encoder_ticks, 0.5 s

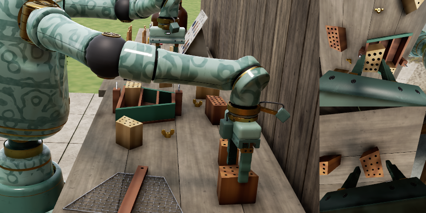R joints 89 72 -86 60 121 -100 27, 479 -612 79, 0 1 -100, -14 -99 -1, 74. L joints 95 -3 -75 78 129 -129 20, 469 -75 185, 0 -1 -100, -96 28 0, 42. Torso joints 286. Base. Camera 65 -1386 518, 27 91 -33, 96 -27 4
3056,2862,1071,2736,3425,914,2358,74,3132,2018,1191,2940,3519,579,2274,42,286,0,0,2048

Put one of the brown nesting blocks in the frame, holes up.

3040,2857,1071,2727,3418,936,2343,34,3132,2017,1191,2939,3519,579,2274,32,286,0,0,2048
